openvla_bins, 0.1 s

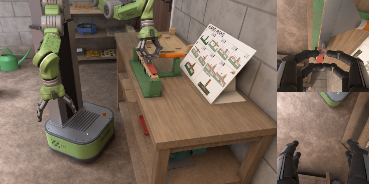R -359 91 974, -4 84 54, 90 -20 38, 126, tips 18 -74 147, 18 74 147, -18 74 147, -18 -74 147. L 62 -171 1102, 11 98 17, 93 -16 32, 16, tips 18 16 131, 18 -16 131, -18 -6 130, -18 6 130. Base. Camera 1399, 4 -84 -54

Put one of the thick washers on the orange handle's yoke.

128 128 128 128 128 128 255 128 128 128 128 128 128 128 128 128 128 128 128 128 129 130 128 128 128 3 128 128 128 128 129 127 128 128 128 128 127 127 128 128 128
